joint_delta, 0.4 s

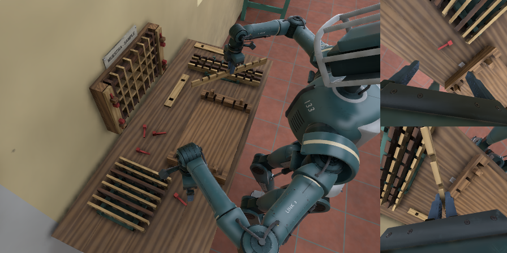R joints 80 59 -76 106 -93 97 -1, 446 -283 187, 0 0 -100, -73 68 0, 9. L joints 90 70 -91 109 -90 89 -113, 420 340 170, 0 0 -100, 48 -88 0, 110. Torso joints 410. Base. Camera 285 689 1039, 21 -55 -81, -93 -37 1

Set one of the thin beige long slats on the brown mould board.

R507347477563497511494491 L495500497500496493500500 T505 B500500500
